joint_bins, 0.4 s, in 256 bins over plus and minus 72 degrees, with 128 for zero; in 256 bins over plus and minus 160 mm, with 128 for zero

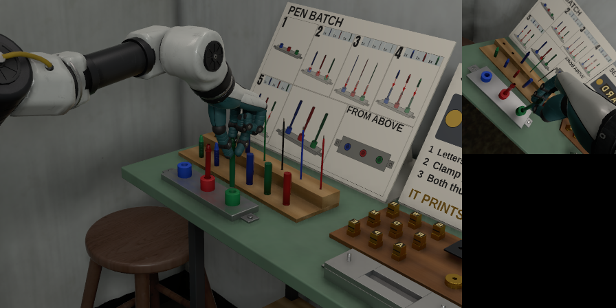R joints -2 43 92 41 -49 4, 451 -476 113, 5 0 -100, 100 -3 5, 0, tips 15 37 124, 24 53 126, 6 52 125, -10 42 56, -22 42 51. Torso joints 436. Base. Camera -444 -1088 579, 75 52 -40, 57 -82 0

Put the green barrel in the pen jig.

129 126 125 127 129 125 0 128 128 128 128 128 128 128 128 128 128 128 128 128 128 128 128 128 128 128
